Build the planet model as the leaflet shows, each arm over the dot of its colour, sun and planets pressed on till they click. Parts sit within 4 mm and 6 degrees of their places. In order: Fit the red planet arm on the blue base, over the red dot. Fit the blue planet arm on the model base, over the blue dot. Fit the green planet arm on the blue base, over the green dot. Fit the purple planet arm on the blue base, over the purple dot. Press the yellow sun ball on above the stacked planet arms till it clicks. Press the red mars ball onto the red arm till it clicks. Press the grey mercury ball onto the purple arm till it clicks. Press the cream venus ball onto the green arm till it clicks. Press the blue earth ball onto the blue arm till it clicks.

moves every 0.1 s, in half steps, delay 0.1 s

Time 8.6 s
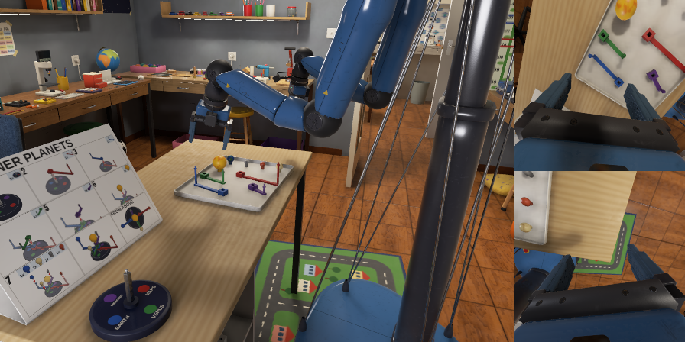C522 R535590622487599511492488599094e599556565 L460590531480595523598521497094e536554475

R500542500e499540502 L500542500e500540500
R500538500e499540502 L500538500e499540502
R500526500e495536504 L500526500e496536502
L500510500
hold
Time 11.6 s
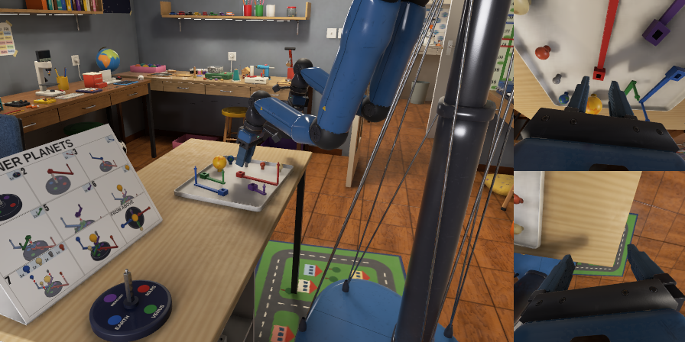C522 R535599622487599511492488599094e599567565 L486616561475596515447500415036e543565484

L493532508500496500500
L491540507
L490542506
L491536504
L494526503
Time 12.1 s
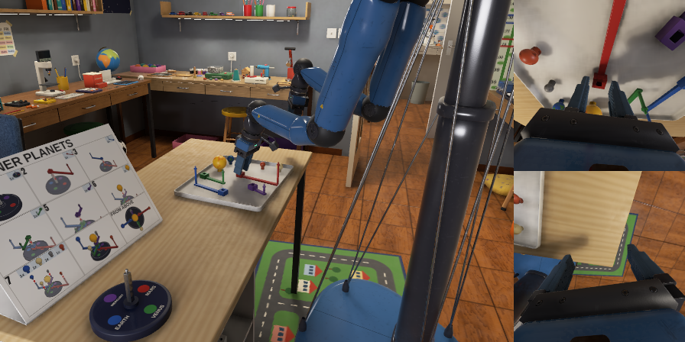C522 R535599622487599511492488599094e599567565 L484625563475596514449500414036e541564487

L496514502
hold
hold
L501502498500500500478
hold
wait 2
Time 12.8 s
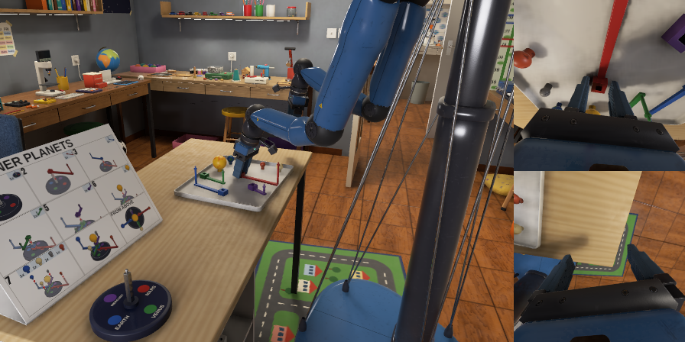C522 R535599622487599511492488599094e599567565 L483628563475596515449500414036e540563487

hold
hold
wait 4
L501502503
hold
L500504500
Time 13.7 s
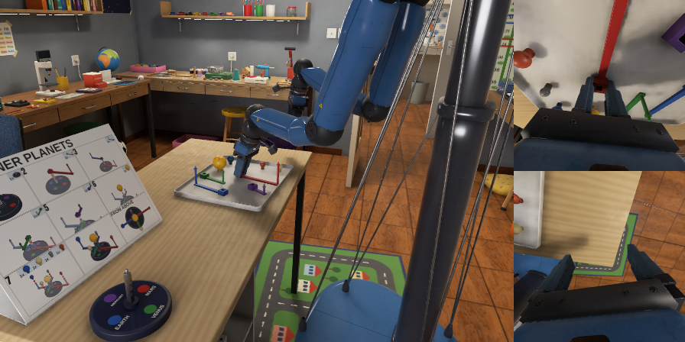C522 R535599622487599511492488599094e599567565 L483628564475596515449500414023e540563488

hold
hold
L496480500
L492456498
L489444491500496500500
L488446481500492500500
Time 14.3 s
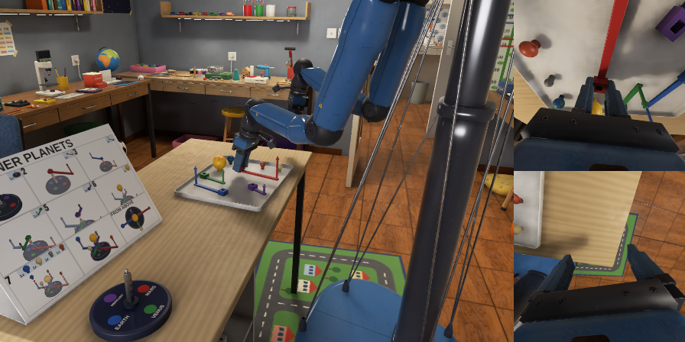C522 R535599622487599511492488599094e599567565 L482621563475596515449500414023e540563487

L487464471500490500500
L487484460500488500500
L481492433498480499500
L475492404498472499500
L471492383500466500500
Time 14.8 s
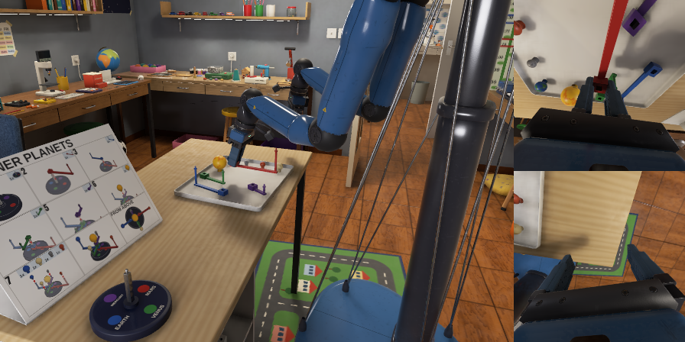C522 R535599622487599511492488599094e599567565 L478613550473596511462500407023e542565482

L470492376498464499500
L470492373499462497500
L467490374498462499500
L467492374498462499500
L469492375498462499500
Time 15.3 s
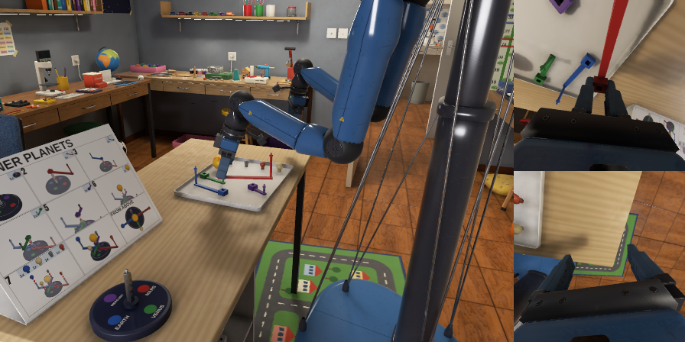C522 R535599622487599511492488599094e599567565 L469610515473596502497501400023e548568468

L469492378498462499500
L469492382498464499500
L472494400499470502500
L477496420499476502500
L483496434498480499500
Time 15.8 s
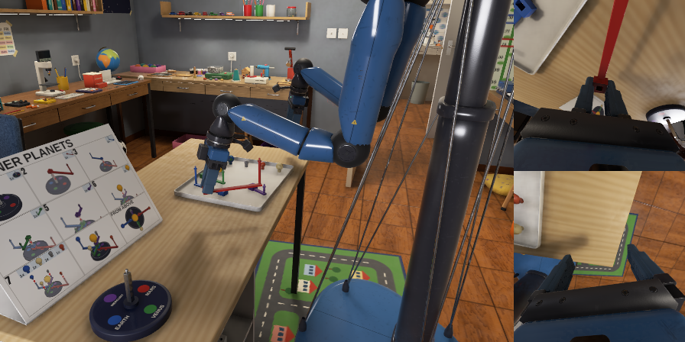C522 R535599622487599511492488599094e599567565 L462607484474596493529501404023e551569463

L482496439498482499500
L476496421499476502500
L472492398499468502500
L468490384500464500500
L465492378500464500500
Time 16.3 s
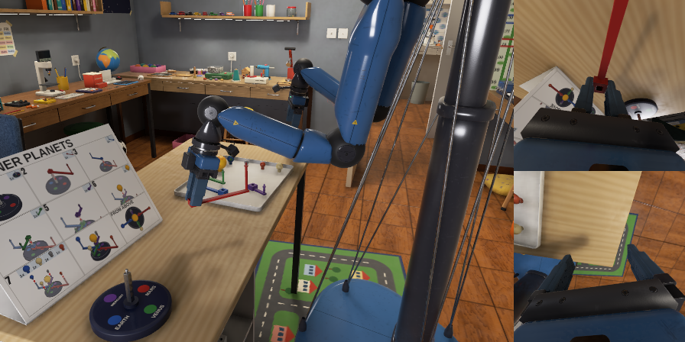C522 R535599622487599511492488599094e599567565 L455605461477596487551501414023e548568462

L464492375497462501500
L465490373497462501500
L466490376497462501500
L467490379497464501500
L471490388497466501500
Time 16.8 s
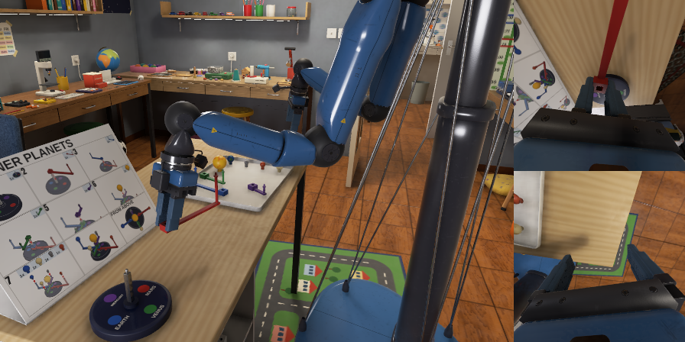C522 R535599622487599511492488599094e599567565 L446602426483596479578501438023e534566456

L474492402497470501500
L478494422499476502500
L482494439499482502500
L484498444497484501500
L484502444497482501500
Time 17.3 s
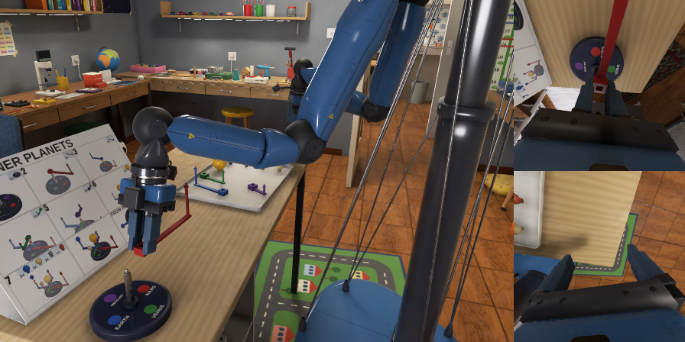C522 R535599622487599511492488599094e599567565 L440600403488596474591500458023e521560447

L489508456500486500500
L493512473500492500500
L496508486
hold
hold
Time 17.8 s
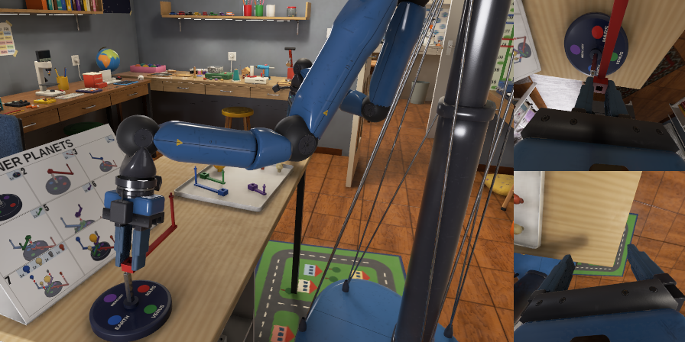C522 R535599622487599511492488599094e599567565 L438602394490596473594500467023e516557443

L500502500
hold
L494506503
L481512512500498500500
L480516514
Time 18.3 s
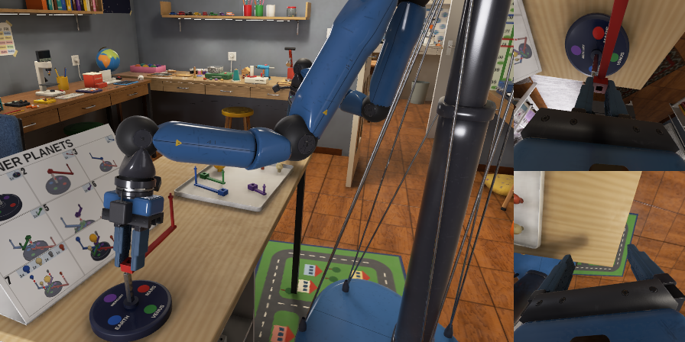C522 R535599622487599511492488599094e599567565 L437603395490596473594500467023e516557443

L490518508
L498520503
L500522500
L500530500
L500544500
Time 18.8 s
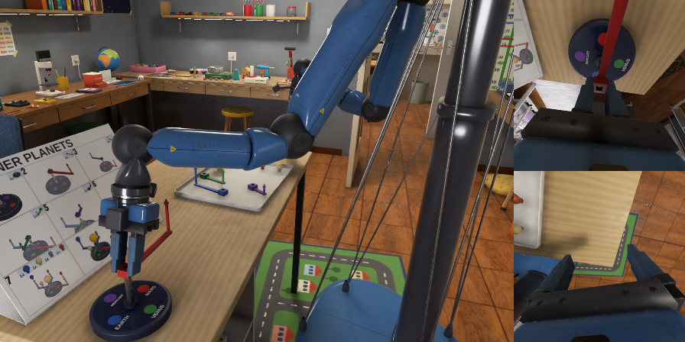C522 R535599622487599511492488599094e599567565 L435608396491596473595500468023e514556443

L500550500
L500552500
L500546500
L500536500
L500524500
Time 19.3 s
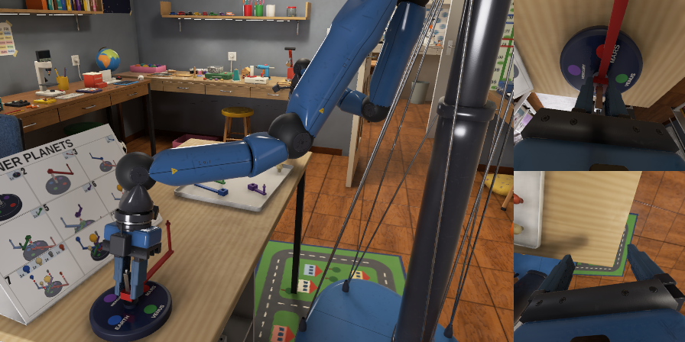C522 R535599622487599511492488599094e599567565 L435621396491596473595500468023e513556443

hold
hold
L502504501500500500513
hold
hold
L500504500
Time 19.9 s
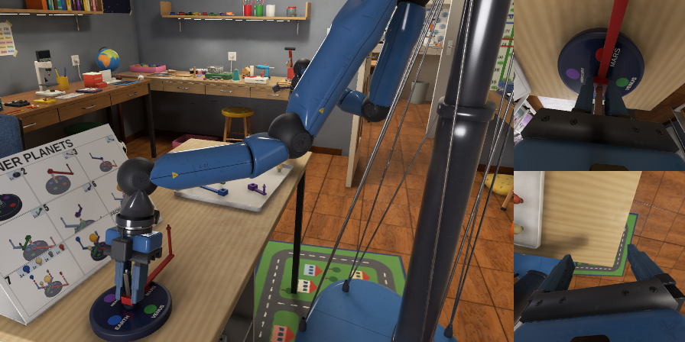C522 R535599622487599511492488599094e599567565 L435622396490596472595500468023e513556443

hold
hold
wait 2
L505480507
L509462517500502500500
L516468521501506498500
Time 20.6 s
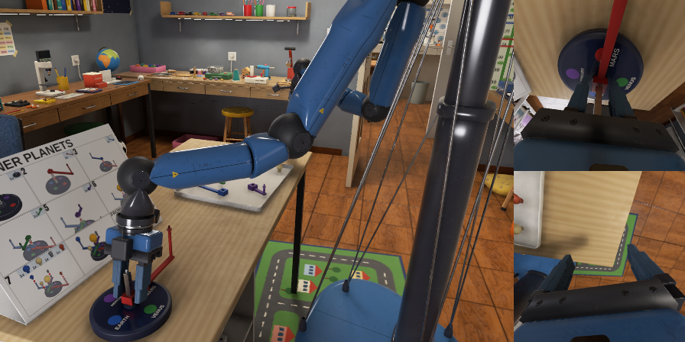C522 R535599622487599511492488599094e599567565 L435621397490596472595500468036e514556443

L524482526502510497500
L545494542502520497500
L563500562505532496500
L575504581506542494500
L582504594507546492500
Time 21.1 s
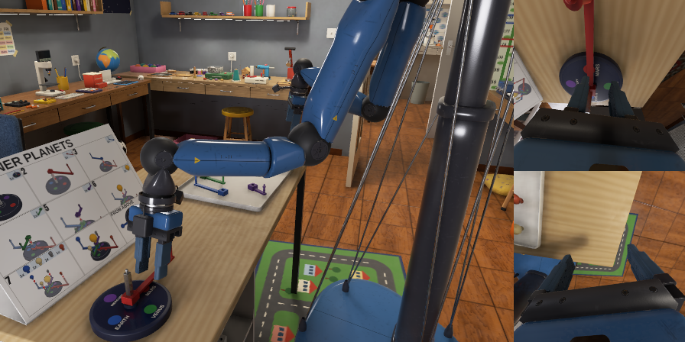C522 R534599622487599511492488599094e599567565 L445615408489597476588499453036e527563450

L581504603507548492500
L574504608506552494500
L566506613505554496500
L559506618505554499500
L549504622505554499500
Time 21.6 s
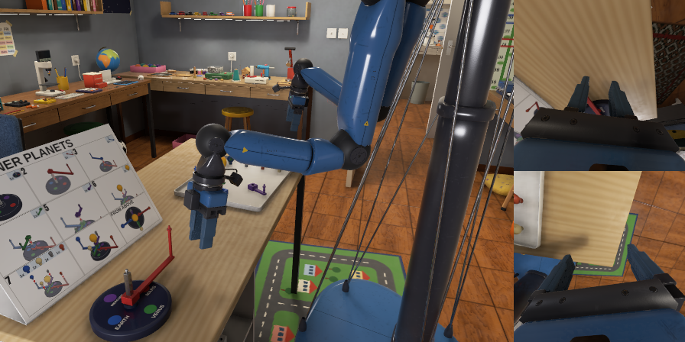C522 R535599622487599511492488599094e599567565 L466615436485598487556498417036e552569460

L543504625505554499500
L532504628504554500500
L524504630505554503500
L516504632505554503500
L508504632504552505500
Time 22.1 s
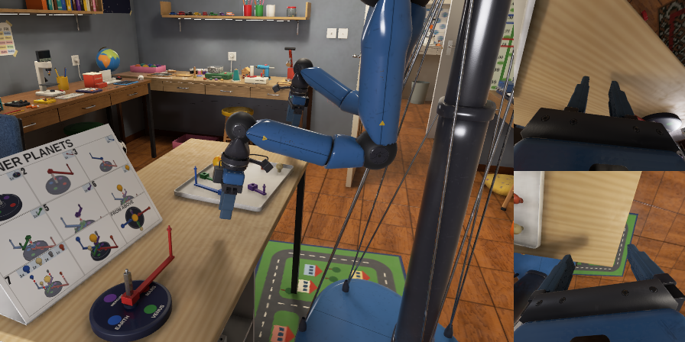C522 R535599622487599511492488599094e599567565 L476616471481598499508501400036e566568460

L498504633505552507500
L492504632505550507500
L485502628503548506500
L481502619502544508500
L481502600502536508500
